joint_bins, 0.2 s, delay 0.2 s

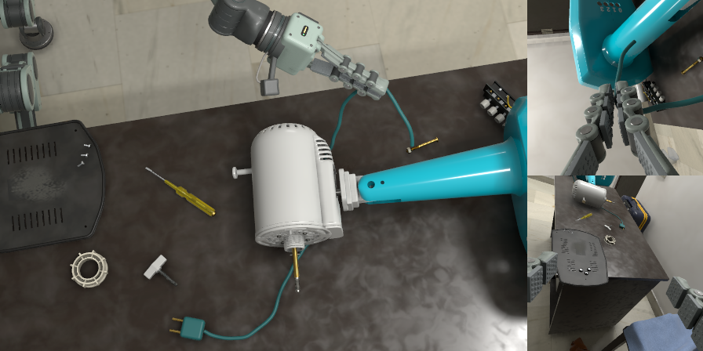R joints 52 41 1 132 -81 84 -5, 429 -99 963, 40 86 -31, 91 -35 21, 116. L joints 26 100 -27 78 -145 46 -10, 516 871 854, 50 81 -32, -3 -35 -94, 5. Torso joints 118. Camera 1013 669 1976, -32 1 -95, 15 99 -4

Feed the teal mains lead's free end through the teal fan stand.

127 128 128 129 128 128 128 255 130 107 154 124 130 142 64 0 129
